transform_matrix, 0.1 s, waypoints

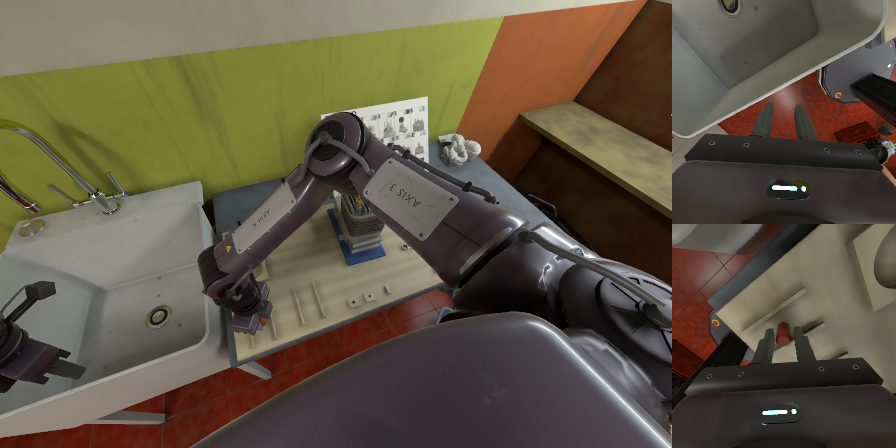R 399 42 820, 0 0 -100, 80 -61 0, 28. L 417 365 972, -4 3 -100, -67 -75 0, 30. Base. Head -28 52. Camera 122 -32 1500, 54 -29 -79, -47 -88 0
right matrix: 0.606 0.796 0.003 0.399 0.796 -0.606 -0.004 0.042 -0.001 0.005 -1.000 0.820; gripper: 0.028
left matrix: 0.744 -0.667 -0.042 0.417 -0.666 -0.745 0.033 0.365 -0.054 0.003 -0.999 0.972; gripper: 0.030
base: 0.000 0.000 0.000
head: -0.490 0.908

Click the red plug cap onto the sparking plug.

right matrix: 0.606 0.796 -0.003 0.399 0.796 -0.606 0.002 0.042 -0.001 -0.004 -1.000 0.820; gripper: 0.000
left matrix: 0.744 -0.667 -0.042 0.417 -0.666 -0.745 0.034 0.365 -0.054 0.003 -0.999 0.972
head: -0.480 0.908
